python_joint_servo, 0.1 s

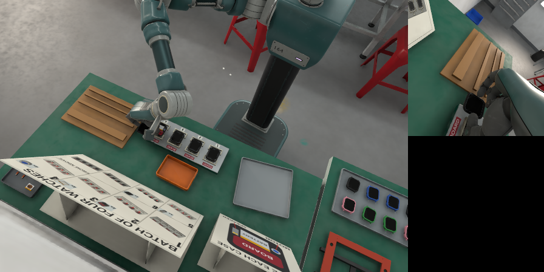R joints 108 39 -120 94 -103 98 -44, 566 -254 25, 0 0 -100, 9 -100 0, 19, tips 17 23 107, 17 70 107, 7 45 64, -10 41 58, -22 41 52. Torso joints 552. Base. Camera 892 91 827, -45 -19 -87, -53 85 9
arm.servo_j([1.879, 0.684, -2.087, 1.641, -1.801, 1.712, -0.762])
arm.gripper.move(0.019)
arm.move_thumb(0.017, 0.023, 0.107)
arm.move_index(0.017, 0.070, 0.107)
arm.move_middle(0.007, 0.045, 0.064)
arm.move_ring(-0.010, 0.041, 0.058)
arm.move_little(-0.022, 0.041, 0.052)
torso.move(0.552)
base.move(0.000, 0.000, 0.000)

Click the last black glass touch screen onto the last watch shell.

arm.servo_j([1.877, 0.673, -2.075, 1.694, -1.783, 1.735, -0.703])
arm.gripper.move(0.004)
arm.move_thumb(0.017, 0.026, 0.105)
arm.move_index(0.018, 0.066, 0.106)
arm.move_ring(-0.010, 0.041, 0.057)
arm.move_little(-0.021, 0.040, 0.053)
